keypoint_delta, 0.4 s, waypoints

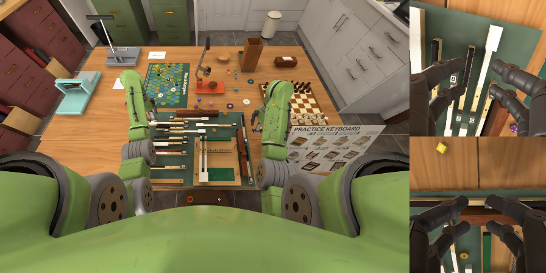R 279 632 378, 0 100 0, 0 0 -100, 21, tips 18 -18 146, 18 18 147, -18 18 147, -18 -18 147. L -298 648 456, 1 100 -1, -18 1 98, 30, tips 18 23 146, 18 -23 147, -18 -23 146, -18 23 147. Base. Head 0 63. Camera 1566, 0 89 45, 100 0 0

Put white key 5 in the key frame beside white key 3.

R500500500500500505500500496t500500500i500500500m500500500r500500500 L463536522507500498490501505t500500500i500500500m500500500r500501500 E500499
